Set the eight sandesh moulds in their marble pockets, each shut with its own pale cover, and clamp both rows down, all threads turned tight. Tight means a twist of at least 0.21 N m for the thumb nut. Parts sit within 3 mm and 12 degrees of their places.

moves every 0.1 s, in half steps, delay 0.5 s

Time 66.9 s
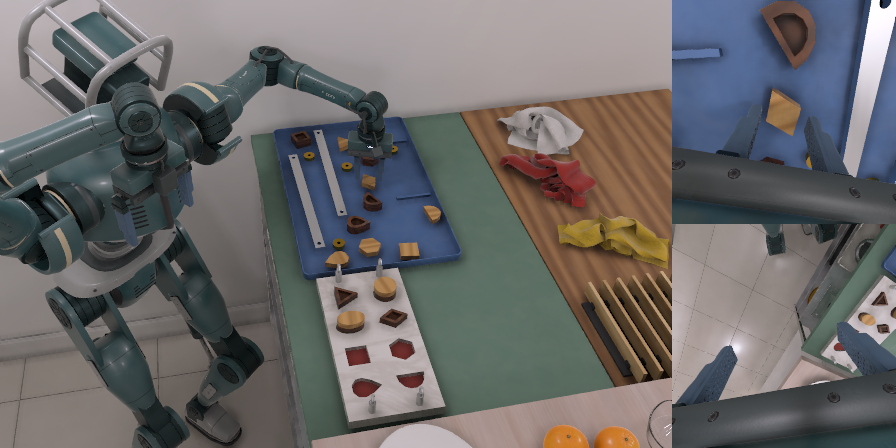C543 R433706463499600500561500579110e365672438 L525807615500600500400500510048e460743649

hold
hold
L500500500502498499476
hold
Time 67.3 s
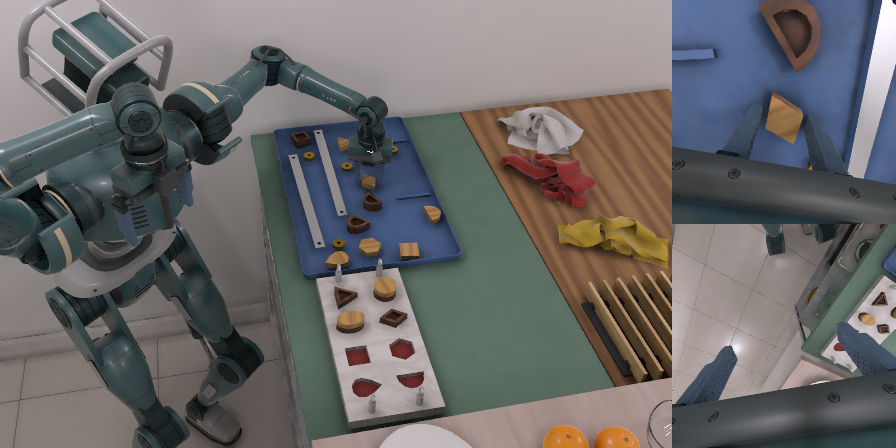C543 R433706463499600500561500579110e365672438 L525810615500600500400500509048e460743649

L500500500500500500500
hold
hold
hold
L499488498
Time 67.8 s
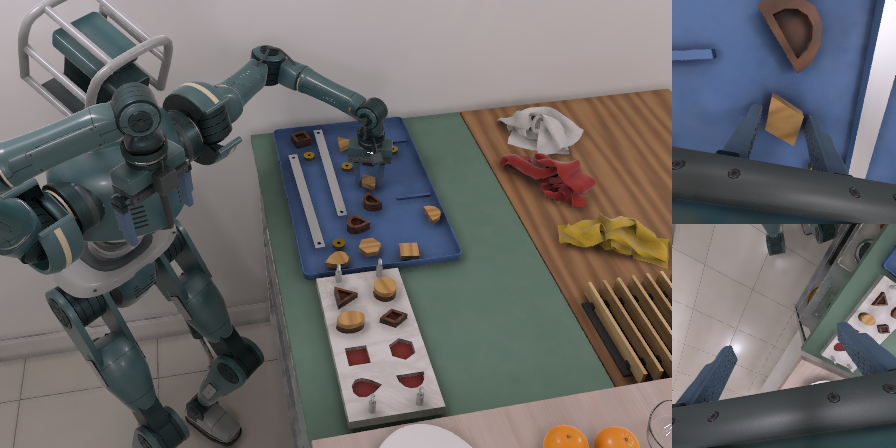C543 R433706463499600500561500579110e365672438 L525810615500600501400500509040e460743649

L499464496e494506502
L500438483500496500500e502504499
L504418463500488500500e515498494
L506418438500480500500e539488486
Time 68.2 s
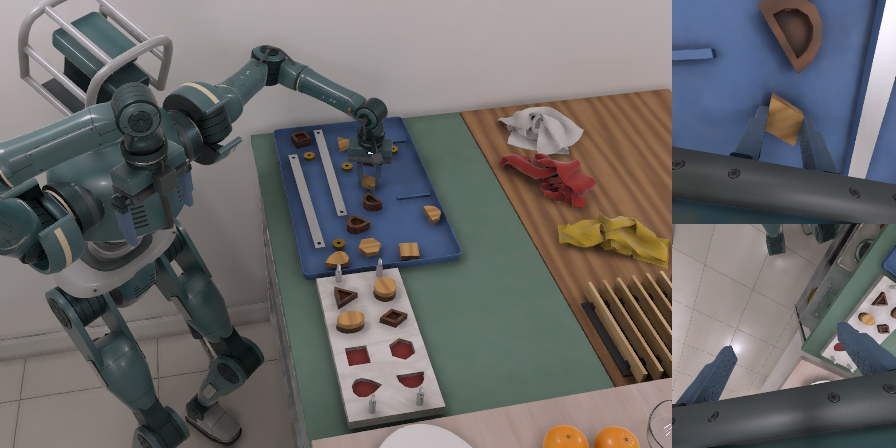C543 R433706463499600500561500579110e365672438 L525810615500600500400500509034e460743649

L508432409500472500500e556480479
L509456392501466502500e571478466
L510476384500466500500
L510490384500466500500
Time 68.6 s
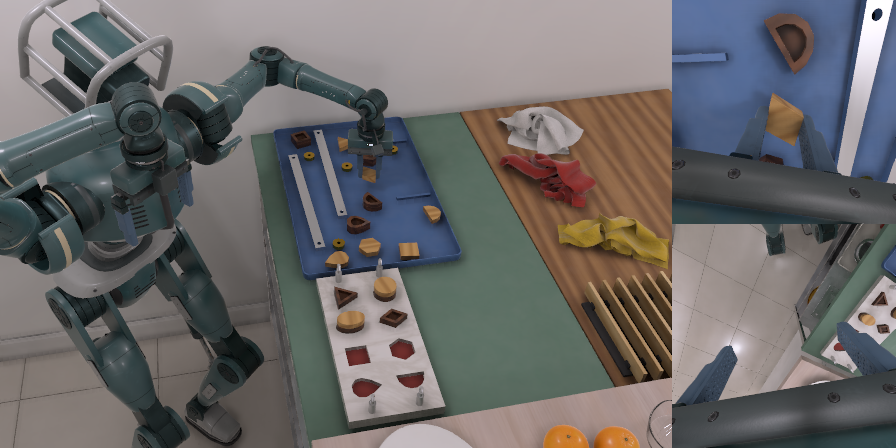C543 R433706463499600500561500579110e365672438 L526798611501600500400501505034e461743649

L509500382498464501500
L510500380497464499500
L510500380499464498500
L510500380500464500500
